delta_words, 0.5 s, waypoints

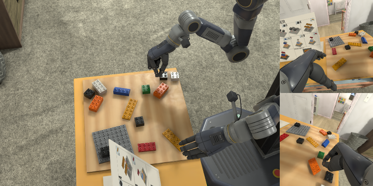R 65 1021 832, 0 94 -35, -100 -1 -4, 0, tips 15 38 125, 17 49 125, 6 44 70, -10 40 63, -21 40 57. L 188 984 524, -16 91 39, 92 0 38, 96, tips 15 12 123, 21 -106 124, 4 -106 125, -13 -107 122, -28 -104 102. Base. Camera 1103, 0 81 59, 100 0 0

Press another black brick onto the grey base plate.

R right 29 down 28 away 43 cw 2 tipright 1t500505499i500501500m500500502r500500501l501500502 L right 0 B500500500
